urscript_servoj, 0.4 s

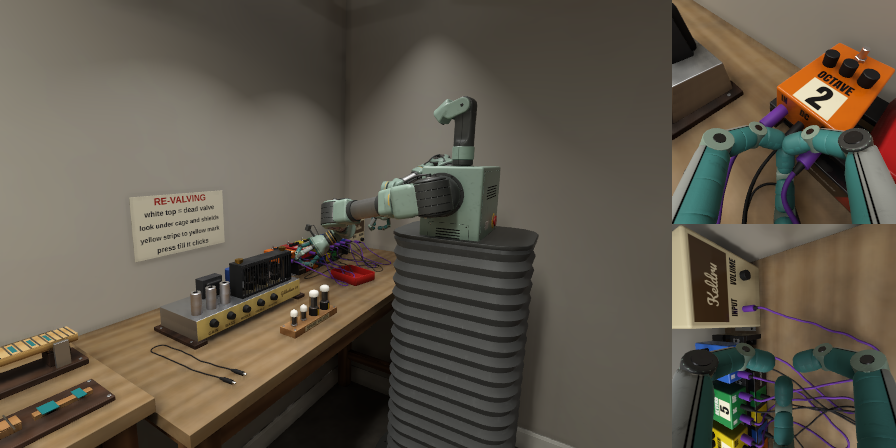R joints 116 58 -131 121 81 -88 -47, 514 -391 161, 46 -33 -82, -66 49 -57, 20, tips 0 -18 133, 16 9 132, -15 9 133. L joints 78 -5 -107 64 76 -121 -75, 650 48 78, 63 56 -54, 78 -42 46, 0, tips 0 7 130, 8 -3 135, -8 -3 134. Torso joints 424. Base. Camera -263 1154 482, 54 -83 -17, -84 -55 1
servoj([2.0210, 1.0049, -2.2881, 2.1152, 1.4215, -1.5289, -0.8198]) # right
rq_move(219) # right
set_thumb([0.000, -0.018, 0.133]) # right
set_index([0.016, 0.009, 0.132]) # right
set_middle([-0.015, 0.009, 0.133]) # right
servoj([1.3565, -0.0903, -1.8731, 1.1218, 1.3314, -2.1185, -1.3142]) # left
rq_move(255) # left
set_thumb([0.000, 0.007, 0.130]) # left
set_index([0.008, -0.003, 0.135]) # left
set_middle([-0.008, -0.003, 0.134]) # left
set_torso([0.424])
set_base([0.000, 0.000, 0.0000])

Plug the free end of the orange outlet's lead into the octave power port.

servoj([2.0135, 1.0002, -2.2859, 2.1000, 1.4206, -1.5188, -0.8311]) # right
set_index([0.015, 0.009, 0.132]) # right
set_middle([-0.015, 0.008, 0.132]) # right
servoj([1.3567, -0.1156, -1.8700, 1.0415, 1.2889, -2.0525, -1.3894]) # left
rq_move(230) # left
set_thumb([0.000, -0.004, 0.122]) # left
set_index([-0.018, 0.011, 0.110]) # left
set_middle([0.017, 0.010, 0.110]) # left
set_base([0.000, 0.000, 0.0003])
